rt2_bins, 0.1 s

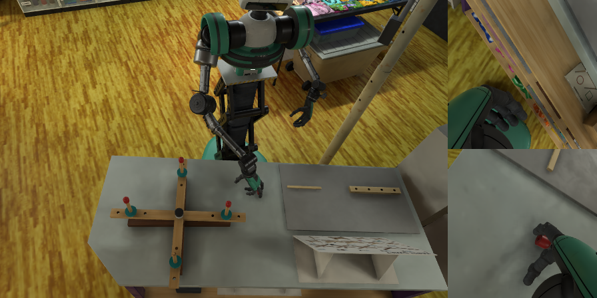R 517 -175 876, -20 -38 -90, 43 80 -43, 79, tips 15 7 124, 26 136 102, 4 65 125, -17 135 105, -28 67 109. L 224 218 915, 7 -91 -42, -50 -40 77, 52, tips 15 -13 124, 21 -80 125, 4 -81 125, -12 -80 121, -27 -83 110. Base. Camera 1107 -554 2077, -55 23 -80, 29 95 8

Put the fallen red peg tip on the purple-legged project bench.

0 128 128 134 129 128 128 45 128 128 128 128 128 128 128 128 128 128 128 128 128 128 128 128 128 128 128 128 128 116 128 128 128 128 128 128 128 128 128 128 128 128 128 128 128 128 128 128
